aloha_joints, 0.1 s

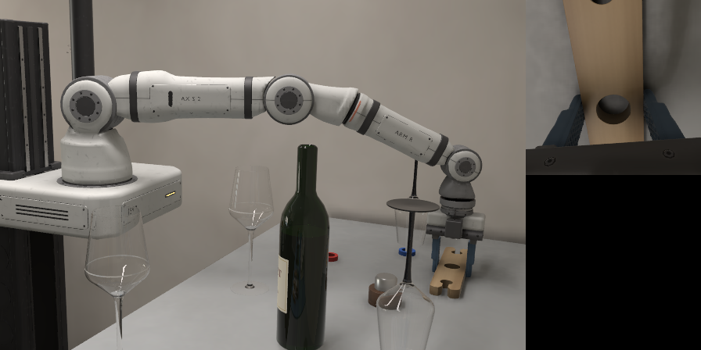R joints -16 81 33 0 65 -70, 786 205 813, 1 0 -100, 100 -6 1, 56. Torso joints 566. Base. Camera 802 -1058 1241, -32 93 -19, 94 34 2
[-0.276, 1.422, 0.584, -0.003, 1.130, -1.230, 0.51, 0.566, 0.000, 0.000, 0.000]

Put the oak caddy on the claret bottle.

[-0.275, 1.405, 0.607, -0.003, 1.123, -1.232, 0.43, 0.566, 0.000, 0.000, 0.000]
